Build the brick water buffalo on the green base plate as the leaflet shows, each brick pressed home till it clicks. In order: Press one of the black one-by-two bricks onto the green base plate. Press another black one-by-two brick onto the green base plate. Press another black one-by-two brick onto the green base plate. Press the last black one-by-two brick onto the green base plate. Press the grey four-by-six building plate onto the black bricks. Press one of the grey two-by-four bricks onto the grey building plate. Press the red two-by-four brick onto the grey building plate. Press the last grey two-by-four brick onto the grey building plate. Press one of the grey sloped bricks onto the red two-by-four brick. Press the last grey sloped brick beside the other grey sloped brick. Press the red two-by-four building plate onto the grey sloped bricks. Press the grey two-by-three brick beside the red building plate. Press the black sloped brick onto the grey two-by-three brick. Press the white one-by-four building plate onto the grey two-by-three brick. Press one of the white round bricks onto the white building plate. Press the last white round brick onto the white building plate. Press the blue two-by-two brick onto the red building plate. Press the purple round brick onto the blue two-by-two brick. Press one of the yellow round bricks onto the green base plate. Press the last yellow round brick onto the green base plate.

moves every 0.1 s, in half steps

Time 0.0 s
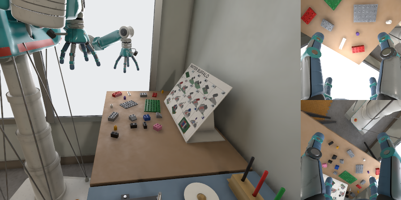C525 R432539418500600499501501600126t500427623i572500623m500572623r428500623e444491348 L465568514499600500498500400126t500573623i573500623m500427623r427500623e401538535

R498498499 L498498499
Li502500499r498500499
Li508500496r492500496
Li514500492r486500492
Li519500488r481500488
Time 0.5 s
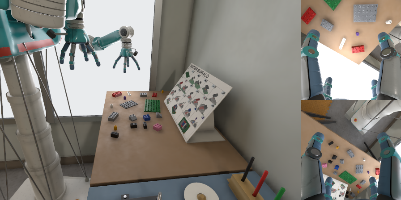C525 R432539418500600499501501600126t500427623i572500623m500572623r428500623e444491348 L465568514499600500498500400126t500573623i579500620m500427623r421500620e401538535

Li514500491r486500491
Li511500492r489500492
Li505500496r495500496
Li503500497r497500497
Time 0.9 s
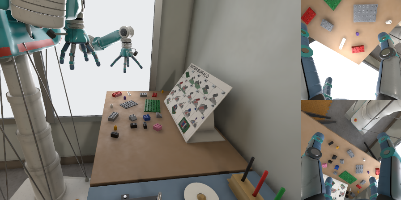C525 R432539418500600499501501600126t500427623i572500623m500572623r428500623e444491348 L465568514499600500498500400126t500573623i594500610m500427623r406500610e401538535

Lt500499500m500501500
L500502488495498497500t500491500m500509500e495502502
L502508467485494489500t500488500m500512500e486506501
L503514445481486485500t500489500i501500500m500511500r499500500e480508503
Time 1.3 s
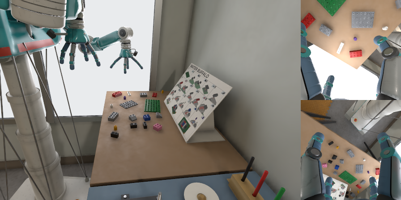C525 R432539418500600499501501600126t500427623i572500623m500572623r428500623e444491348 L466569509504600494502493400112t500563624i596500608m500437624r404500608e399538535

L500518427479480484500t500492500m500511500e478516490
L495516415484476484500t500494500m500511500e476528468
L489510409490474485500t500495500m500511500
L486504414495476488500t500495500m500511500
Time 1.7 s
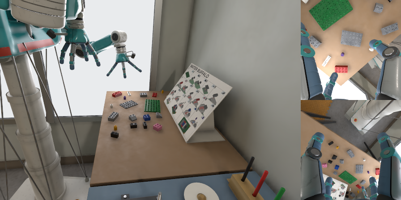C525 R432539418500600499501501600126t500427623i572500623m500572623r428500623e444491348 L465573490517597486518482403092t500555624i597500608m500450623r403500608e395543529

L484498427500478491500t500494500m500511500
L484494443502480492500t500493500m500511500
L488492456503484495500t500492500m500512500
L491494472502490497500t500492500m500512500
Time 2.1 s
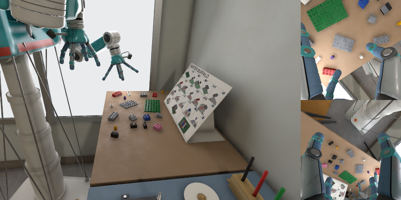C525 R432539418500600499501501600126t500427623i572500623m500572623r428500623e444491348 L462572479524597490530483406070t500546624i596500608m500463624r404500608e393548519

Lt500492500m500513500
Lt500489500m500513500
Lt500488500m500511500
L500498500t500487499m500506499
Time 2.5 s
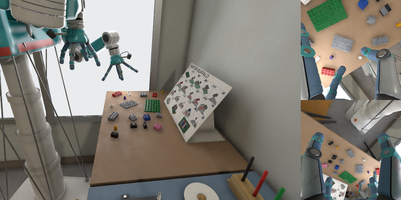C525 R432539418500600499501501600126t500427623i572500623m500572623r428500623e444491348 L462572478524596490531483407044t500533624i596500608m500476624r404500608e392548518

Lt500487499m500504499
L498496499t500495498m500508497
Lt500487494i498500502m500522489r502500502
L498496499t500497500i499500500m500501500r501500500
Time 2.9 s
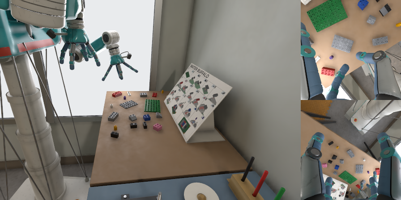C525 R432539418500600499501501600126t500427623i572500623m500572623r428500623e444491348 L462572478524596490531483407017t500520620i596500609m500490618r404500609e392548518

Lt500489496i499500501m500511494r501500501
Lt500504503i501500499m500489505r499500499
Lt500498500i501500499m500502500r499500499
Lt500504503i502500498m500489505r498500498 B502500500
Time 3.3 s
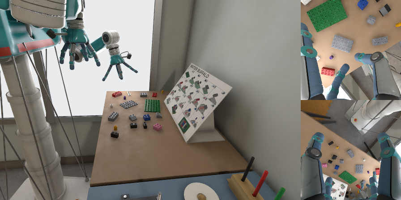C525 R432539418500600499501501600126t500427623i572500623m500572623r428500623e444491348 L462572478524596490531483406019t500519621i594500611m500487620r406500611e392548518

Li503500498m500493503r497500498 B511500500
B525500500
Lt500501501i502500498r498500498 B538500501
B544500501
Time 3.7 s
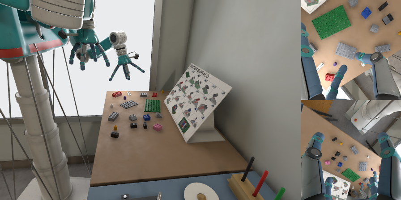C525 R445539418500600499501501600126t500427623i572500623m500572623r428500623e454491348 L475572478524596490531483406028t500521623i596500609m500480623r404500609e403548518

B542500501
B532500501
B517500501
B505500496
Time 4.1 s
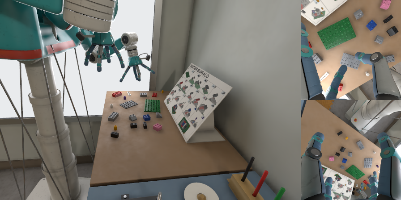C525 R457539418500600499501501600126t500427623i572500623m500572623r428500623e467491347 L486572477524597490531483407028t500521623i596500608m500480623r404500608e416548518

B501500487
B501500473
B500500459
L504498497 B499499448
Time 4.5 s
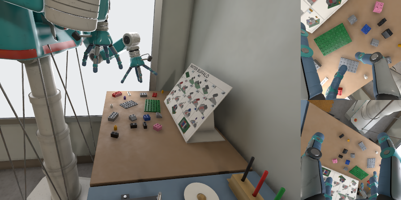C525 R455539412500600499510501600126t500427623i572500623m500572623r428500623e462491343 L490572469523596488523483404028t500521623i596500608m500480623r404500608e422548516

B499498441
L498498499 B500495436
R501498498 B500494430
L502498497500502500500 B500492424
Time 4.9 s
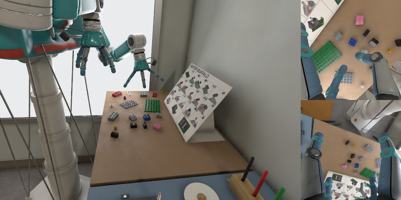C525 R452539402500600499526501596126t500427623i572500623m500572623r428500623e445491331 L496572452521596484506483402028t500521623i596500608m500480623r404500608e439548509

B500490423
B500488425
B501485427
B502483427
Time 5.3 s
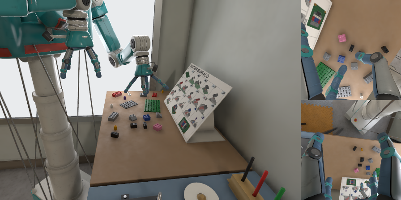C525 R444539388500600499550501587126t500427623i572500623m500572623r428500623e423491322 L499572425516596479480483404028t500521623i596500608m500480623r404500608e456548496

B502481435
R500498500 B502479447
B502477458
B502476470
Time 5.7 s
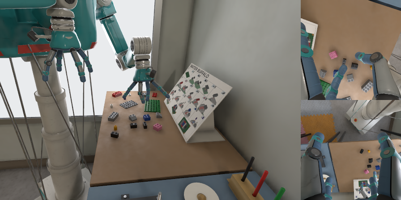C525 R438539380500600499563501577126t500427623i572500623m500572623r428500623e404491317 L498572407513596477465483408028t500521623i596500608m500480623r404500608e469548483

B501474479
L499498502 B500473488
L497496505500498500500
hold
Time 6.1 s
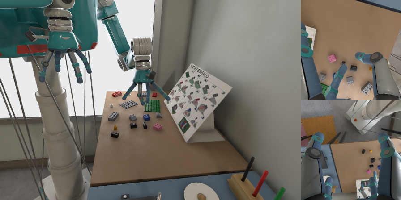C525 R437539378500600499565501576126t500427623i572500623m500572623r428500623e401491317 L498572405512597477463483409028t500521623i596500608m500480623r404500608e471548480

hold
hold
R502498501
L499498502
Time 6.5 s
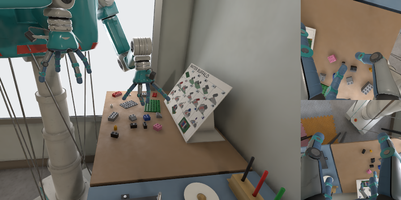C525 R437539378500600499566501575126t500427623i572500623m500572623r428500623e400491317 L498572404512597477463483409028t500521623i596500608m500480623r404500608e471548480

hold
hold
hold
B500500500
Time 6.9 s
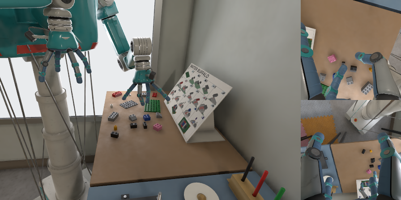C525 R437539378500600499566501575126t500427623i572500623m500572623r428500623e400491317 L498572404512597477463483409028t500521623i596500608m500480623r404500608e471548480

R499508502e500510500 L499508502e474520485
R497524501e500526500 L497524501e448546471
R497538501e500540500 L497538501e437558465
R499546502e500546500 L500546500e438556463
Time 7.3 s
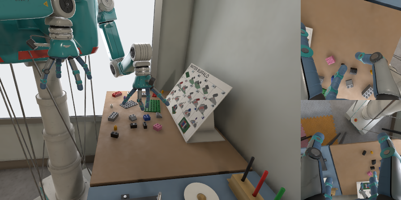C525 R437546378500600499566501575126t500427623i572500623m500572623r428500623e400496317 L498579404512596477463482409028t500521623i596500608m500480623r404500608e462556475

R499546502e500544500 L499546502e443552466
R499542502e500542500 L499542502e447548464
R498534499e501538498 L499534502e450544458
R498520499e503528499 L497522501e453534453
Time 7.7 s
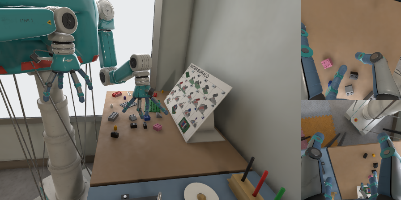C525 R437555378500600499566501575126t500427623i572500623m500572623r428500623e400506317 L498588404512597477463482409028t500521623i596500608m500480623r404500608e450567467

Le463514463
hold
hold
hold
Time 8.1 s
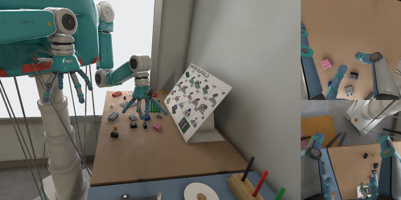C525 R437555378500600499566501575126t500427623i572500623m500572623r428500623e400507317 L498588404512597477463483409028t500521623i596500608m500480623r404500608e446568462

R499500502
L504496509
L514490528
L528492548
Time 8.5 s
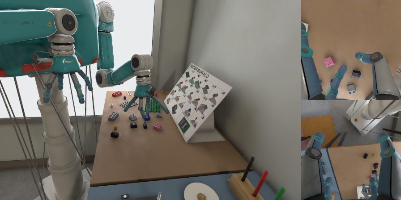C525 R437555378500600499566501575126t500427623i572500623m500572623r428500623e400507317 L500587408512596477463482409028t500521623i596500608m500480623r404500608e446569463

L542502565
L551512577
L557520582
L558524585
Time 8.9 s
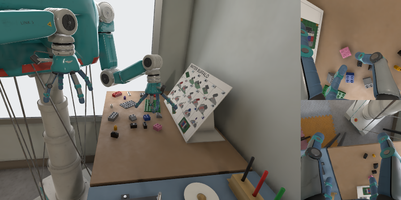C525 R437555378500600499566501575126t500427623i572500623m500572623r428500623e400507317 L512591425512597477463482409028t500521623i596500608m500480623r404500608e451570472

L558524585
L556520588
L549514594e522498558
L537506598e513496562
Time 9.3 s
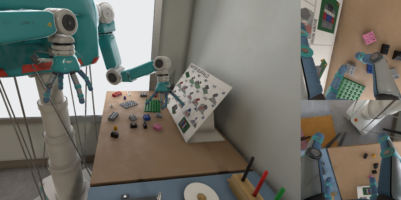C525 R437555378500600499566501575126t500427623i572500623m500572623r428500623e400507317 L524595444512597477463482409028t500521623i596500608m500480623r404500608e456570483

L525498603e503494561
L511488604e495494559
L497480604e487494559
L490474604e484490574
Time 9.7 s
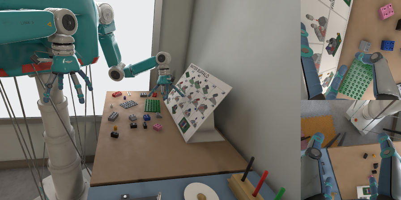C525 R437555378500600499566501575126t500427623i572500623m500572623r428500623e400507317 L526593467512596476463482409028t500521623i596500608m500480623r404500608e455568496

L484472603e483476600
L484472603e484462619
L488474603e482448623
L497478604e483444605
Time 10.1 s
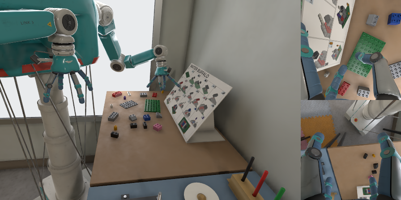C525 R437555378500600499566501575126t500427623i572500623m500572623r428500623e400507317 L523587490512597477463483409028t500521623i596500608m500480623r404500608e452560520

L509484603500502500500e490454572
L515490593503516499500
L517496569504538500500
L517498548504552500500
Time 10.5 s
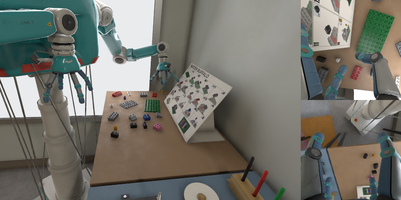C525 R437555378500600499566501575126t500427623i572500623m500572623r428500623e400507317 L526586508507597476446484417028t500521623i596500608m500480623r404500608e453551533

L516502537506558501500
L515502531506558501500
L514500528507558499500
L513500526505560498500
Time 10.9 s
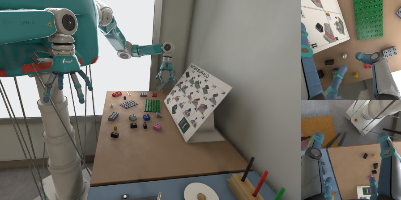C525 R437555378500600499566501575126t500427623i572500623m500572623r428500623e400507317 L529586514497598480416487448028t500521623i596500608m500480623r404500608e460543539

L514502524505560498500
L513502521506558497500
L513502521506558497500
L513504521506558497500
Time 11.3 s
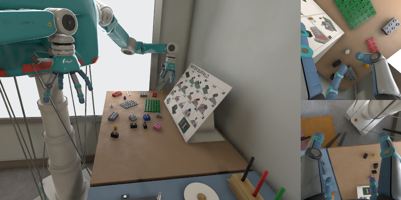C525 R437555378500600499566501575126t500427623i572500623m500572623r428500623e400507317 L532587519491599487401489489028t500521623i596500608m500480623r404500608e466537541

L513504521505558496500
L514504519503558495500
L513504518503560495500
L514504517503560495500
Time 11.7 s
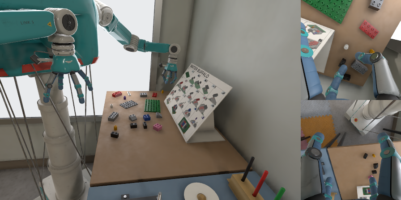C525 R437555378500600499566501575126t500427623i572500623m500572623r428500623e400507317 L536589524490599494406492533028t500521623i596500608m500480623r404500608e470532543

L515506518503558495500
L515508518503558495500
L515510518503558495500
L517510514501558494500
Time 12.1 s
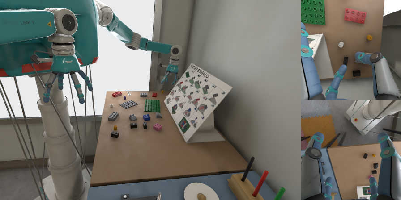C525 R437555378500600499566501575126t500427623i572500623m500572623r428500623e400507317 L539591528492600500428495570028t500521623i596500608m500480623r404500608e473529543

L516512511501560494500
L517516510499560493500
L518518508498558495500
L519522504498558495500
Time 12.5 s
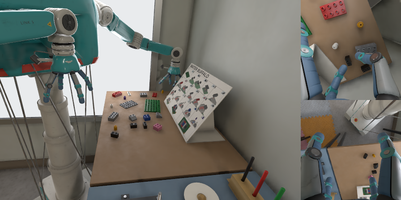C525 R437555378500600499566501575126t500427623i572500623m500572623r428500623e400507317 L544595530496600501465498594028t500521623i596500608m500480623r404500608e475527542

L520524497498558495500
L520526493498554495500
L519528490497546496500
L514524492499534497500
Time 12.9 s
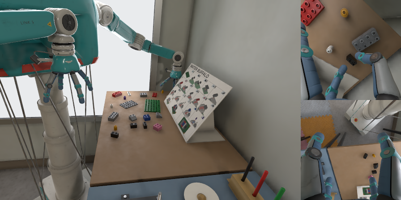C525 R437555378500600499566501575126t500427623i572500623m500572623r428500623e400507317 L548602528499600500502500600028t500521623i596500608m500480623r404500608e479529539

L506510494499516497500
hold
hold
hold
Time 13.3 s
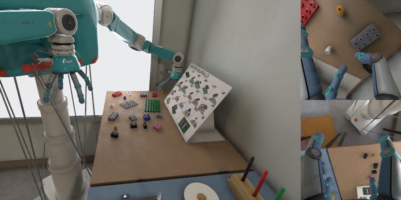C525 R437555378500600499566501575126t500427623i572500623m500572623r428500623e400507317 L548603527500600500507500600028t500521623i596500608m500480623r404500608e479529538

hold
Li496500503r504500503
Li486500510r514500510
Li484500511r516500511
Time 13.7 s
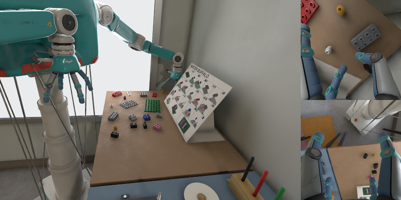C525 R437555378500600499566501575126t500427623i572500623m500572623r428500623e400507317 L548603527500600500506500600028t500521623i589500614m500480623r411500614e479529538

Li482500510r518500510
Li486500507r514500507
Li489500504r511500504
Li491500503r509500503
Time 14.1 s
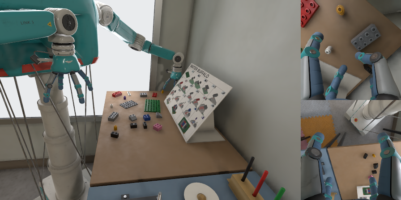C525 R437555378500600499566501575126t500427623i572500623m500572623r428500623e400507317 L548603527500600500506500600028t500521623i572500623m500480623r428500623e479529538

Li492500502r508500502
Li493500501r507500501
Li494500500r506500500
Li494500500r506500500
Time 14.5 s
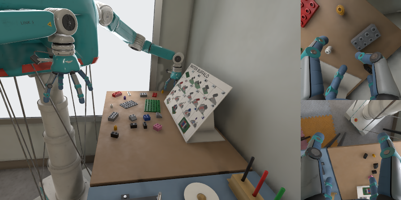C525 R437555378500600499566501575126t500427623i572500623m500572623r428500623e400507317 L548603527500600500506500600028t500521623i563500624m500480623r437500624e479529538

Li494500500r506500500
L500496500500504500500i493500500r507500500
L501486498497522498500i493500499r507500499
L504478497496540495500i494500499r506500499
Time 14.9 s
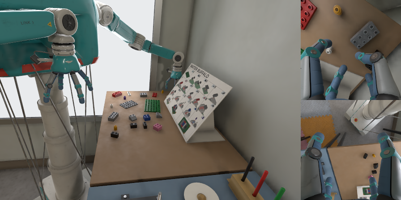C525 R437555378500600499566501575126t500427623i572500623m500572623r428500623e400507317 L549601527501600498517501598028t500521623i555500624m500480623r445500624e479529539

L507482495494550494500
L510490490494552494500i499500500r501500500
L511494488493550496500
L510496490491550495500
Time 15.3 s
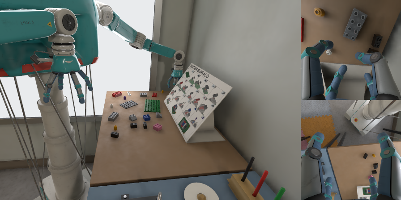C525 R437555378500600499566501575126t500427623i572500623m500572623r428500623e400507317 L551599525503600492553505585028t500521623i553500623m500480623r447500623e480527539

L510498490491552495500
L511498488492552498500
L511496488492552498500
L511498488491552500500
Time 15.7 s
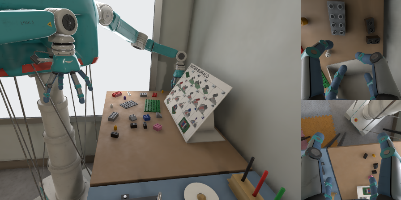C525 R437555378500600499566501575126t500427623i572500623m500572623r428500623e400507317 L553599522500599485582509557028t500521623i553500623m500480623r447500623e483527537

L509502489493550501500
L507508488493550501500
L503514486493546501500
L501518487495538502500
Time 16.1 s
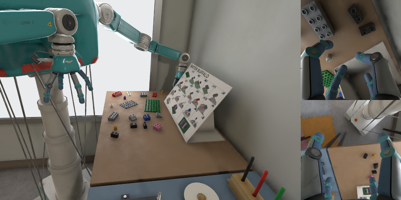C525 R437555378500600499566501575126t500427623i572500623m500572623r428500623e400507317 L555601519494598481595512528028t500521623i553500623m500480623r447500623e489528531

L498510492496522503500
hold
L499498502
hold
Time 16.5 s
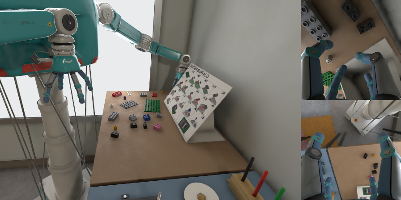C525 R437555378500600499566501575126t500427623i572500623m500572623r428500623e400507317 L554603518490597480597513518028t500521623i553500623m500480623r447500623e491529529

L499498502501496498500i520500498r480500498
L492492507500474500500i538500489r462500489
L483488514502452501500i538500486r462500486
L481494514503442504500i523500488r477500488
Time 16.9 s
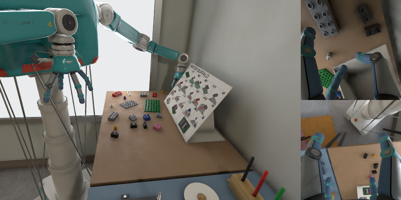C525 R437555378500600499566501575126t500427623i572500623m500572623r428500623e400507317 L552602520495598480590513541028t500521623i589500614m500480623r411500614e487529533

L480502512503440504500i511500493r489500493
L481506510501440503500i505500496r495500496
L484506512501442503500
L489506515500442504500
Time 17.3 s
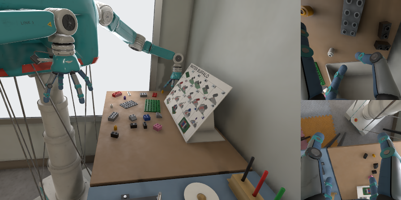C525 R437555378500600499566501575126t500427623i572500623m500572623r428500623e400507317 L549603522502598480563514576028t500521623i596500609m500480623r404500609e480530538

L496504516500440504500
L501500514500440504500
L506496515500440504500
L509496512498440503500
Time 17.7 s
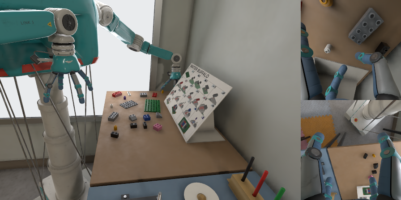C525 R437555378500600499566501575126t500427623i572500623m500572623r428500623e400507317 L550604526508598482522516596028t500521623i596500609m500480623r404500609e477531539

L512494511498440503500
L511494509498440503500
L511494509498442503500
L511494509498442503500
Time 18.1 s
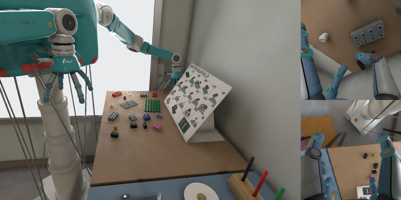C525 R437555378500600499566501575126t500427623i572500623m500572623r428500623e400507317 L552603527512598485483517597028t500521623i596500609m500480623r404500609e476532539

L513492510498440503500
L513494510496440503500
L510494510496440503500
L510494510496440503500
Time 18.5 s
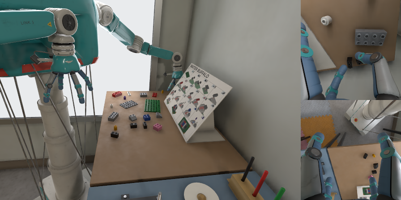C525 R437555378500600499566501575126t500427623i572500623m500572623r428500623e400507317 L556602530516598490438518576028t500521623i596500609m500480623r404500609e477533538

L512494511496440503500
L512496511496442503500
L511494513496442500500
L510494515496440500500
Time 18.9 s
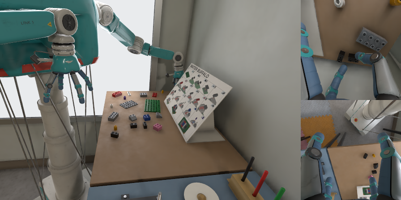C525 R437555378500600499566501575126t500427623i572500623m500572623r428500623e400507317 L558601533519598495411519541028t500521623i596500609m500480623r404500609e478534536

L509496517496440500500
L507500520496440500500
L506502522496442500500
L508510514497446501500
